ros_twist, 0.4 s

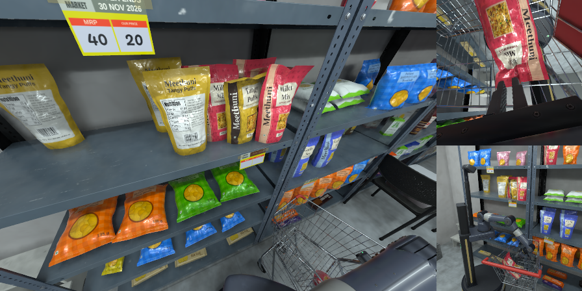R 309 -370 759, -36 63 -69, -77 -62 -16, 13. Base. Head 13 38. Camera 25 172 1616, 77 18 -61, 23 -97 0

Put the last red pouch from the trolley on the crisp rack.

twist: {linear: {x: -0.035, y: 0.020, z: -0.047}, angular: {x: -0.03, y: 0.23, z: 0.00}}
gripper: {position: 0.071}
cmd_vel: {linear: {x: 0.000, y: 0.000}, angular: {z: 0.000}}
head: {pan: 0.00, tilt: 0.00}
